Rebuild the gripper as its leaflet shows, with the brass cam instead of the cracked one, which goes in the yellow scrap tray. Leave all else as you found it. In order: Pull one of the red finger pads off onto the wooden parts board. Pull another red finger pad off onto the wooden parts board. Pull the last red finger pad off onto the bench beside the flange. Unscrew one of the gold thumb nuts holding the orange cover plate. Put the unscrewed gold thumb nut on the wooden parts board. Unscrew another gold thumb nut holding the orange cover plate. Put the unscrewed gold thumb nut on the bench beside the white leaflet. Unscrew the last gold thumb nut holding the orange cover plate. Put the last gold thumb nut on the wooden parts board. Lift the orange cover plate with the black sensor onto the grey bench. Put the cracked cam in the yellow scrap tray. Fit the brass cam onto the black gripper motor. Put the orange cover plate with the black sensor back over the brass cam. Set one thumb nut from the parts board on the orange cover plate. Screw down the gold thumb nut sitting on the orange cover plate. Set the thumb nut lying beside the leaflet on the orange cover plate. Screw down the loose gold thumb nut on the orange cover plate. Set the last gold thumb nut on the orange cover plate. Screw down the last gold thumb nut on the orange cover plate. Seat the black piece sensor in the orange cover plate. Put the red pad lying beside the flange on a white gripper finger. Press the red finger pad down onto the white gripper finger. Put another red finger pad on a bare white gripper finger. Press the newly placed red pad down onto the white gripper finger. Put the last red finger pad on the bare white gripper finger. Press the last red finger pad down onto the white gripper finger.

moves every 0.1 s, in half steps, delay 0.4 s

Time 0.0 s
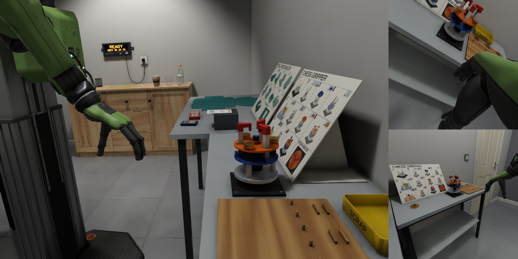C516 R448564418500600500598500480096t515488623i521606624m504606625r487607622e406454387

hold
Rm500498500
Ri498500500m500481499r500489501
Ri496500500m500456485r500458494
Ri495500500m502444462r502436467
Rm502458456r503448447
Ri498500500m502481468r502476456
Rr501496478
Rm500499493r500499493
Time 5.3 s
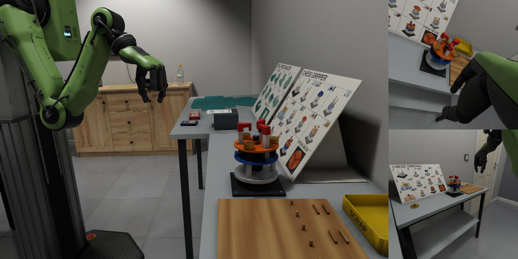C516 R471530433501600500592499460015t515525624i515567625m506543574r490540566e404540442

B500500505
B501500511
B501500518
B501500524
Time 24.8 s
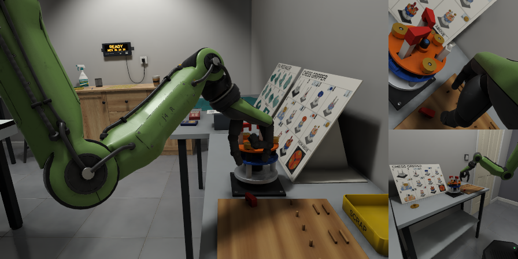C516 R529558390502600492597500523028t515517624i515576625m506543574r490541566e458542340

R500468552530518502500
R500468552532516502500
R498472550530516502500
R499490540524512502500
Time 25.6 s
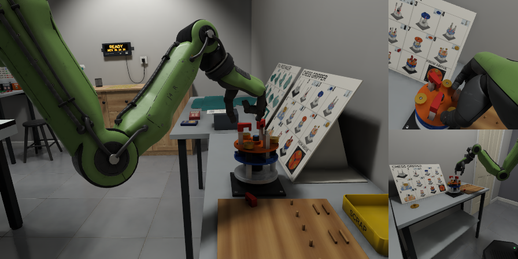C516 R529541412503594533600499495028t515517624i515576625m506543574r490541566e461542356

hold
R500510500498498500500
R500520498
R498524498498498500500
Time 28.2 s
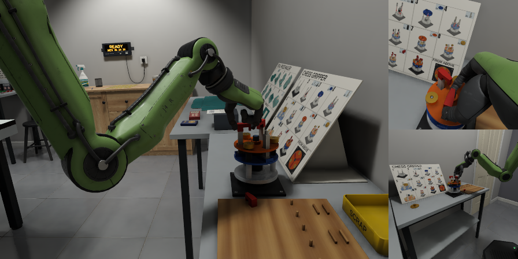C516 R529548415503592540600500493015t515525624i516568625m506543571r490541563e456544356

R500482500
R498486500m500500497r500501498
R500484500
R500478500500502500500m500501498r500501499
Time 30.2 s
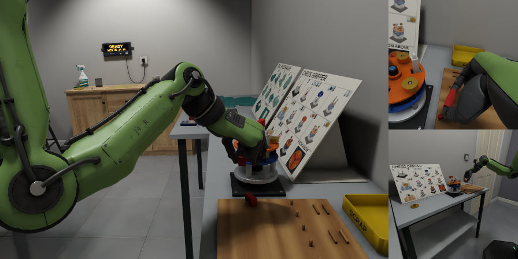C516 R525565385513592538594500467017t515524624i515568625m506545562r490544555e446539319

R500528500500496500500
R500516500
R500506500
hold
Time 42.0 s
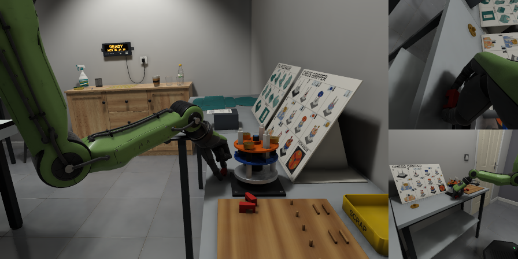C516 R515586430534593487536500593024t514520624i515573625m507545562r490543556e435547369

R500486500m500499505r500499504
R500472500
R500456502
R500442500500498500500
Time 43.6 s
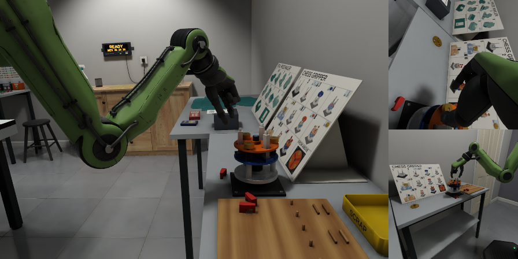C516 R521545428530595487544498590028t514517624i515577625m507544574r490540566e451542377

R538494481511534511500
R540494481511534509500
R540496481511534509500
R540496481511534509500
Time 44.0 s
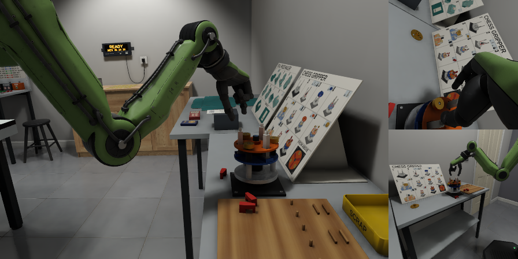C516 R527542425519598491565494575028t514517624i515577625m507544574r490540566e458540374

R538498481511534511500
R536500481511534511500
R533504483513534511500
R531510482511534511500
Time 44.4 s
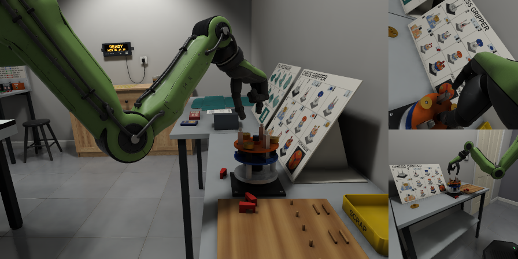C516 R536541421509600496584494554028t514517624i515577625m507544574r490540566e467537370

R529518484509528509500
R527530484508522507500
R521542490504512502500
R513546493
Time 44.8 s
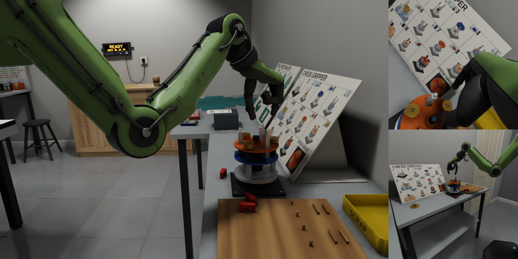C516 R542542418502600503594498533028t514517624i515577625m507544574r490540566e471535368

R504530496
hold
hold
hold
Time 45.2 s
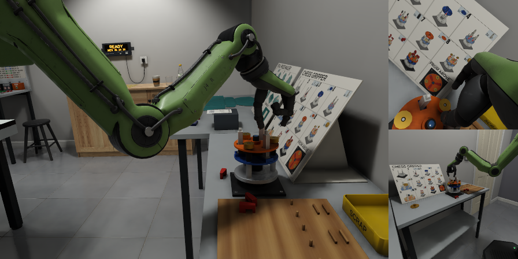C516 R547549415498600507598500520028t514517624i515577625m507544574r490540566e473534366

R500510498t501505500i500495500
R500518498
R500522500
R500518502500498500500t500501500i500499500
R500514500t500505499i500494499m500500499r500500499
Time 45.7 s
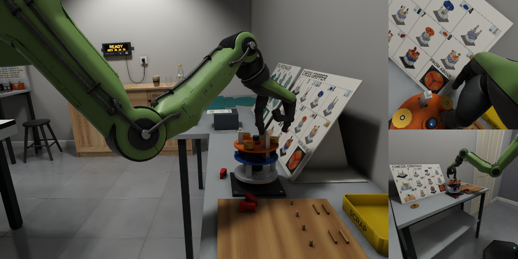C516 R547551415499600507598500520028t514517624i515577625m507544574r490540566e472535365

R500510500t500501500i500498500m499500500r500499500
R500506500t500506499i501493499m500500499r500500499
Rt500501500i500500501m500500501r500500501
Rt500506499i500494499m500500499r500501499
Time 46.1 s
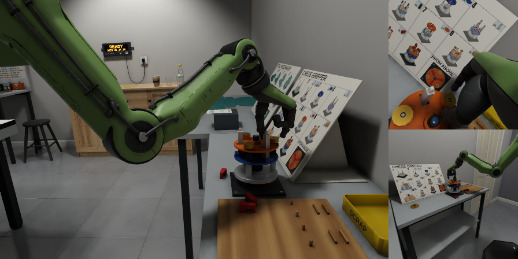C516 R547555415498600507598500521021t515521624i515572625m507544574r490540566e471536364

Rt499498501i499503501m500500501r500500501
Rt500501501i500497500
Rt500502501i500497501
Rt500505500i500495500
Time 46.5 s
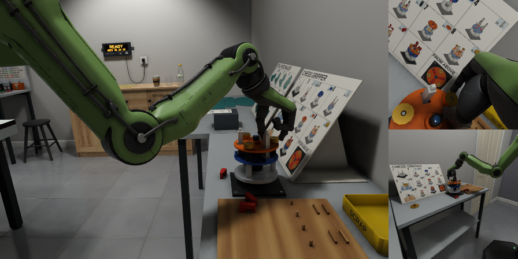C516 R547557415498600507598500521014t515526624i515567625m506543574r490540566e470536364

Rt500505500i500495500
Rt500501499i500497499
Rt501513496i502485495m500500498r500500498
Rt503525491i505474490m500500497r500500497
Rt504533486i507467484
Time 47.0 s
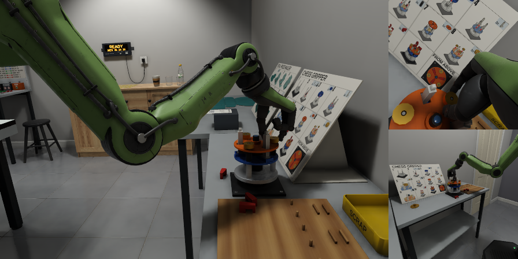C516 R547557415498600507598500521011t515528625i515565626m506543574r490540566e470536364

Rm500500497r500500497
Ri501468484m500500497r500500497
Rt507532487i505468485m500500497
Ri506469485m500500497r500500497
R500500498498498500500
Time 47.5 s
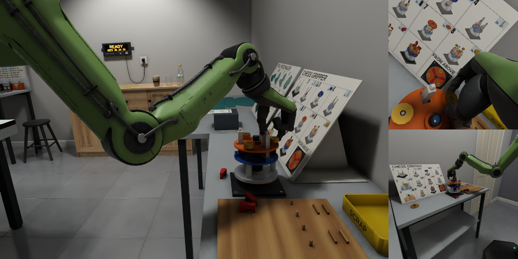C516 R547557415498600507598500521007t513530624i519562625m506543572r490540564e470537364

R498500500492488497500t506533486m500500497r500501497
R498500502486478493500
R498500502485472491500m500500497r500501498
R498500504483472491500
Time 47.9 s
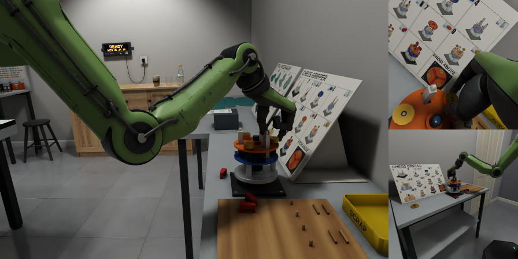C516 R547557415498600507598500521008t514530624i516562625m507544568r490540561e470536364

R498500504483472493500t502532486i506468485m500501498r500501498
R496500506483472493500
R496500506483472493500
R496500504485472493500
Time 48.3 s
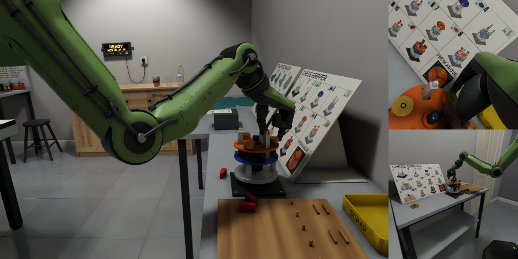C516 R547557415502600499594498534008t517530624i516563625m507544565r490541558e470537364

R498500502490482495500
R498500502496494498500
hold
Rt500531486i506467484m500500499r500501500
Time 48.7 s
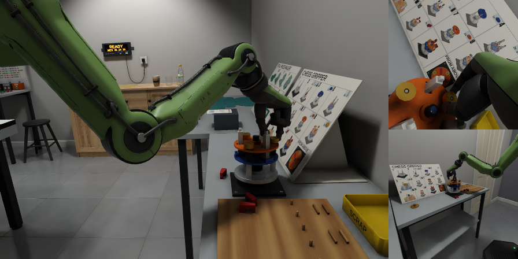C516 R547557415509599487585499553008t518531624i515563625m507545563r490542556e470537366

Rt500524491i505475489
Rt500508498i502491498m500501500
R500502500t501499500i500501500m500500501r500499500
R500500500t501498500i500502500
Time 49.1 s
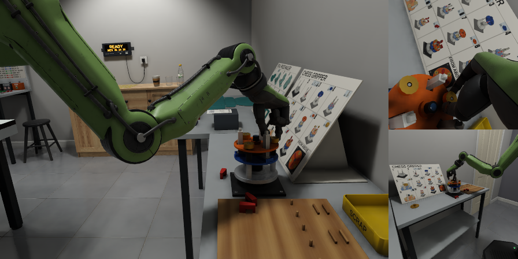C516 R547557415512598483580500560008t518531624i515563625m507545563r490542556e469537366

R500494500t501497500i500503500
R500478500t501496500i500503500
R500458500t499489500i500511500m500501503r500499504
R498448500500502500500t498482500i500518499m500500506r500499505
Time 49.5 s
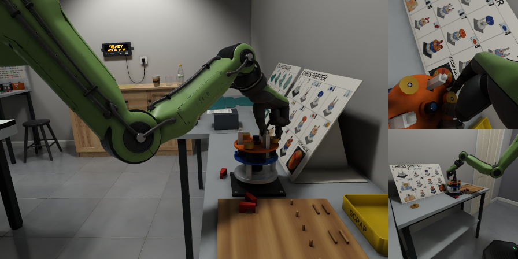C516 R547557415512598484580500560011t517529624i515565626m507545563r490543556e469537366

R498452500500504502500t498481500i500519499r500499505
R498470500501510510500t498487500m499500505r500499506
R496486500500518520500m499499505r500499505
R494496500500522526500
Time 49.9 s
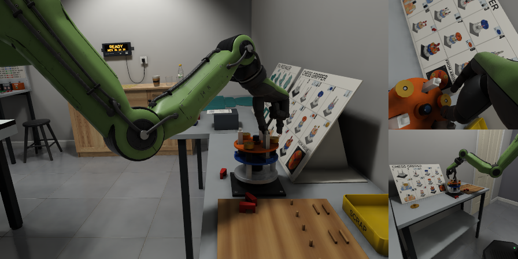C516 R547550415512598483581500559027t517519624i515576626m507545566r490541559e472535367

R494498500498524526500m500499503r500500502
R494500500498524526500
R494502500498524524500
R494514500499518518500
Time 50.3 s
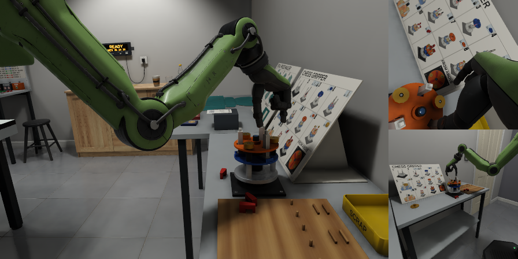C516 R546546415501599483585508552045t515506624i515588625m506544572r490540565e475533370

R494528500499510512500
R496538500
R498538500
R500526500
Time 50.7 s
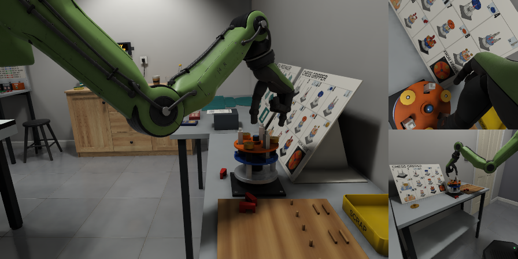C516 R544546415481597484590524536045t515505624i515588625m506544574r490540566e480528374

R500510500
hold
hold
R486500503500494500500
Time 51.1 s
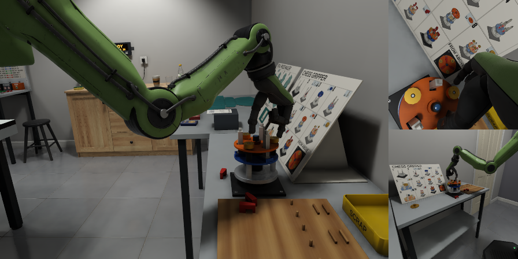C516 R543553415477596484590528533045t515505624i515588625m506544574r490540566e479529374

R474500504500490500500
R468500500
R471500492i500499501
R475500484500504500500
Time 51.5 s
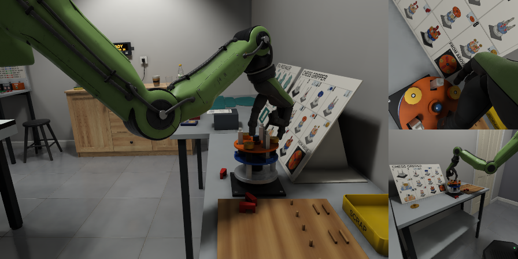C516 R543554415477596484590527534045t515505624i515588625m506544574r490540566e478529374

R482500477500508502500i499495501
R492502471498512502500i499493501
R502502468498516502500i497492500
R516502469498518500500i495494500
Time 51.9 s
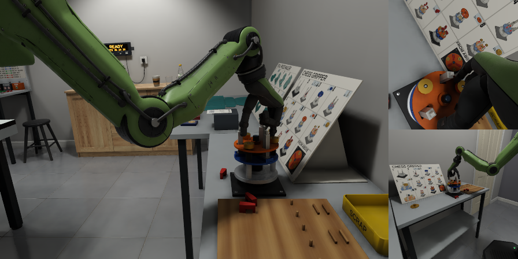C516 R536554415478596483589527537048t515505624i516594625m506544574r490540566e474533372

R528500478500516500500
R533502490500512500500i497505499
R532502502i498508499
R527502514500498500500i498510499
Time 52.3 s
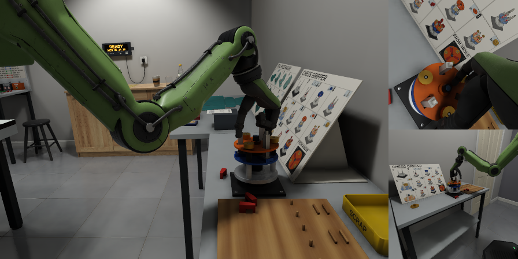C516 R534554411476596485591527530042t515505624i517583626m506544574r490540566e473534370

R520500522500492500500i499512499
R510500527500486500500i501510500
R498500528500484500500i502506500
R486498521500486500500i502500501
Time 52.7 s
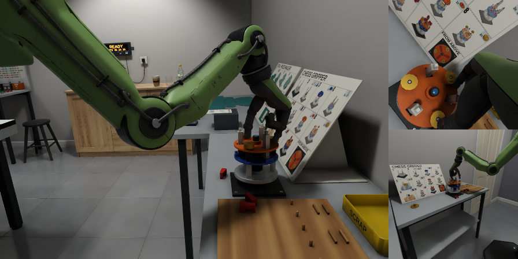C516 R540554409476596486593527524041t515506624i513581625m506544574r490540566e476532369

R479498512500488500500i502497500
R476500502500492500500i501496500
R474502494500496500500i501494500
R477500486500502500500i500494501
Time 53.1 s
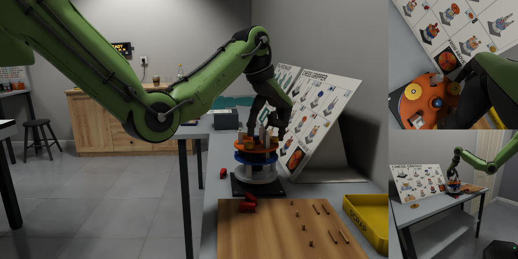C516 R541554414477596484590528533048t515506624i514593625m506544574r490540566e478530372

R482500479500508500500i499492501
R492500471500514500500i498491501
R502502468498516502500i497493500
R516502471498516502500i497497500
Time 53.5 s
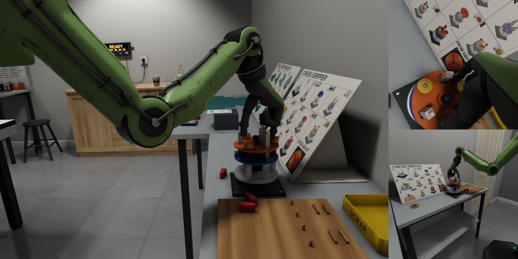C516 R536554414478596483589527537048t515505624i517593625m506544574r490540566e474533372

R526502480500516500500i497502500
R531500492500512500500i497505500
R532500504i497508499
R527500516500498500500i499510499
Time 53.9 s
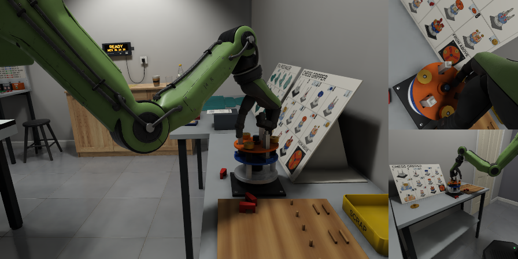C516 R535554410476596485591527530042t515505624i516581626m506544574r490540566e473534369

R520500522500492500500i500512499
R510502527500488500500i501510500
R500500528500486498500i502506500
R486498521500486498500i502502500
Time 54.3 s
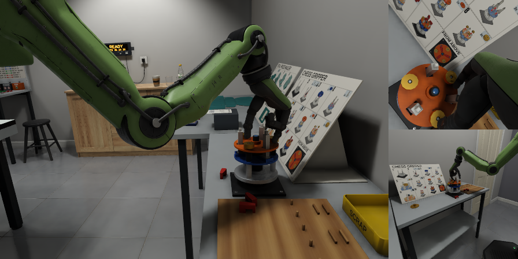C516 R540554409475596486593528525041t515506624i513581625m506544574r490540566e476532369

R479498512500488500500i502499500
R476500504500492500500i501496500
R474500496500496500500i501494501
R477500486500502500500i500493501
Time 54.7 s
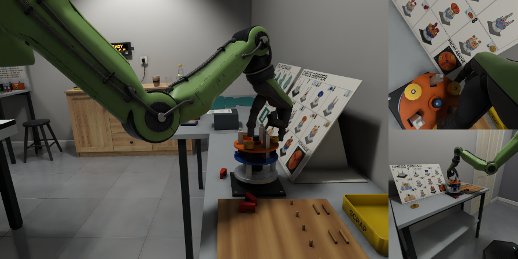C516 R541554414477596484590528533048t515506624i514593625m506544574r490540566e478530372

R482500479500508500500i499492501
R492500471500512500500i498491501
R502502468498516502500i497492500
R518502471498518502500
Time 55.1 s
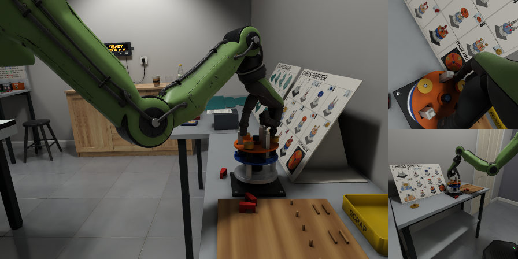C516 R537554415478596483589527538048t515505624i516594625m506544574r490540566e475532373

R527502482500516500500i497502499
R531502492500510500500i497506500
R530500504i498509500
R527500514500498500500i499511500
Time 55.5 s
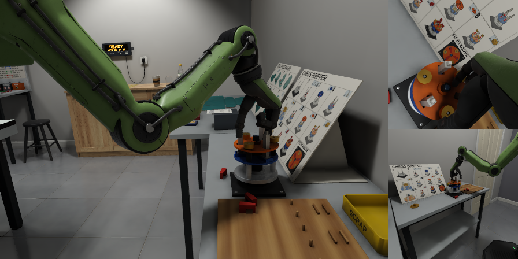C516 R535554410476596485591527530042t515505624i516581626m506544574r490540566e473534369

R522502522500492500500i500512499
R510502527500488500500i501510499
R498500528500486500500i502506500
R486498521500486498500i502501500
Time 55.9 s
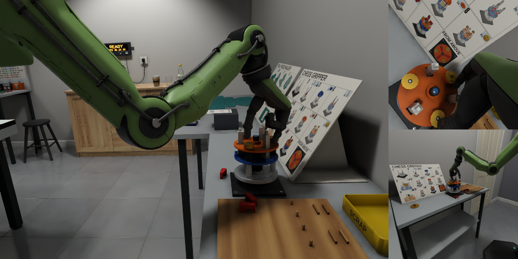C516 R540554409475596486593528525041t515506624i513581626m506544574r490540566e476532369

R479498512500488498500i502498501
R476500504500492500500i501496500
R474500496i501494501
R477500486500502500500i500493500
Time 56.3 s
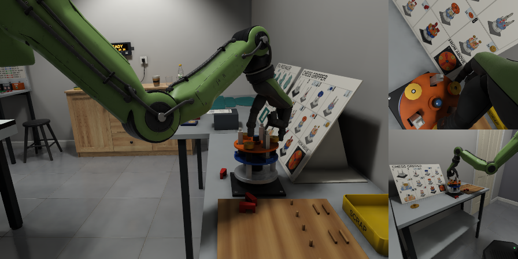C516 R541554414476596484590528533048t515505624i514593625m506544574r490540566e478530372

R482500479500508500500i499492501
R492500471500514500500i498491501
R504502468498516502500
R518502473498516500500i497497500
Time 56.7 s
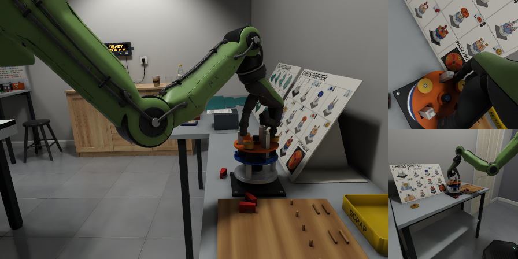C516 R537554415478596483589527538048t515505624i516594625m506544574r490540566e475532373

R525500482500516500500i497502499
R531500492i497507499
R532500502i497510499
R527502514500498500500i499512499
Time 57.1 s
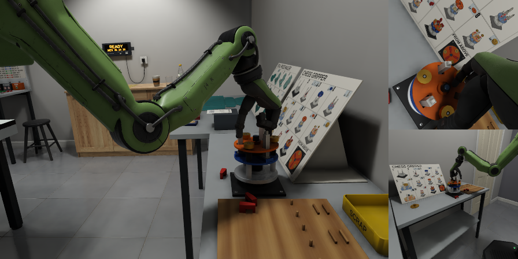C516 R535554410476596485591527530041t515505624i516581626m506544574r490540566e473534369

R520502524500494500500i500513499
R510502527500488500500i501510499
R500498526500486500500i502505500
R497498516i502500501
